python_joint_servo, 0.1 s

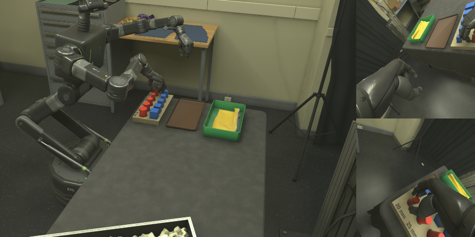R joints 85 18 -85 113 43 -81 67, 451 63 57, 0 0 -100, 88 48 0, 29, tips 15 25 124, 24 68 125, 6 69 125, -10 39 64, -21 39 58. L joints 90 69 -64 95 95 -71 -12, 544 346 183, 0 0 -100, -81 59 0, 16, tips 15 -25 124, 16 -68 126, 6 -44 74, -10 -40 66, -21 -39 60. Torso joints 176. Base. Camera 964 -1642 932, -19 84 -51, 97 24 4
right.servo_j([1.483, 0.307, -1.482, 1.979, 0.750, -1.412, 1.168])
right.gripper.move(0.029)
right.move_thumb(0.015, 0.025, 0.124)
right.move_index(0.024, 0.068, 0.125)
right.move_middle(0.006, 0.069, 0.125)
right.move_ring(-0.010, 0.039, 0.064)
right.move_little(-0.021, 0.039, 0.058)
left.servo_j([1.568, 1.199, -1.112, 1.651, 1.657, -1.231, -0.206])
left.gripper.move(0.016)
left.move_thumb(0.015, -0.025, 0.124)
left.move_index(0.016, -0.068, 0.126)
left.move_middle(0.006, -0.044, 0.074)
left.move_ring(-0.010, -0.040, 0.066)
left.move_little(-0.021, -0.039, 0.060)
torso.move(0.176)
base.move(0.000, 0.000, 0.000)

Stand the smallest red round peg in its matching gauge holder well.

right.servo_j([1.485, 0.307, -1.481, 1.979, 0.752, -1.414, 1.168])
right.gripper.move(0.031)
right.move_thumb(0.015, 0.023, 0.124)
right.move_index(0.024, 0.071, 0.125)
right.move_middle(0.006, 0.071, 0.125)
right.move_ring(-0.010, 0.040, 0.065)
right.move_little(-0.022, 0.039, 0.058)
left.move_index(0.015, -0.069, 0.125)
left.move_little(-0.022, -0.039, 0.059)
